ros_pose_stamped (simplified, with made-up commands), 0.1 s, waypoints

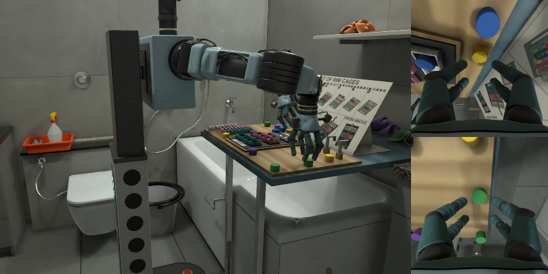R 421 -291 55, 0 0 -100, 1 -100 0, 40, tips 19 -28 131, 19 28 131, -19 28 131, -19 -28 131. L 623 71 63, 11 -40 -91, 97 26 0, 40, tips 19 28 132, 19 -28 132, -19 -28 132, -19 28 131. Base. Camera -218 -1133 380, 33 91 -26, 94 -34 0
right_pose: {position: {x: 0.4214, y: -0.2909, z: 0.0547}, orientation: {x: 1.000, y: 0.003, z: -0.002, w: 0.000}}
right_gripper: {position: 0.0402}
right_thumb: {thumb_x: 0.0187, thumb_y: -0.0283, thumb_z: 0.1309}
right_index: {index_x: 0.0186, index_y: 0.0281, index_z: 0.1314}
right_middle: {middle_x: -0.0186, middle_y: 0.0278, middle_z: 0.1312}
right_ring: {ring_x: -0.0186, ring_y: -0.0281, ring_z: 0.1309}
left_pose: {position: {x: 0.6230, y: 0.0706, z: 0.0628}, orientation: {x: 0.594, y: 0.776, z: -0.131, w: 0.170}}
left_gripper: {position: 0.0400}
left_thumb: {thumb_x: 0.0186, thumb_y: 0.0279, thumb_z: 0.1317}
left_index: {index_x: 0.0186, index_y: -0.0283, index_z: 0.1316}
left_middle: {middle_x: -0.0186, middle_y: -0.0282, middle_z: 0.1315}
left_ring: {ring_x: -0.0186, ring_y: 0.0281, ring_z: 0.1311}
base: {forward: 0.0000, left: 0.0000, turn_left: 0.000}

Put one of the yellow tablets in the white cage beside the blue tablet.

right_pose: {position: {x: 0.4215, y: -0.2912, z: 0.0546}, orientation: {x: 1.000, y: -0.003, z: -0.002, w: -0.001}}
right_gripper: {position: 0.0401}
right_index: {index_x: 0.0186, index_y: 0.0282, index_z: 0.1313}
right_middle: {middle_x: -0.0186, middle_y: 0.0284, middle_z: 0.1312}
right_ring: {ring_x: -0.0186, ring_y: -0.0282, ring_z: 0.1308}
left_pose: {position: {x: 0.6236, y: 0.0705, z: 0.0534}, orientation: {x: 0.596, y: 0.775, z: -0.130, w: 0.166}}
left_gripper: {position: 0.0375}
left_thumb: {thumb_x: 0.0186, thumb_y: 0.0248, thumb_z: 0.1317}
left_index: {index_x: 0.0186, index_y: -0.0253, index_z: 0.1316}
left_middle: {middle_x: -0.0186, middle_y: -0.0251, middle_z: 0.1315}
left_ring: {ring_x: -0.0186, ring_y: 0.0256, ring_z: 0.1311}
base: {forward: 0.0002, left: 0.0005, turn_left: -0.001}
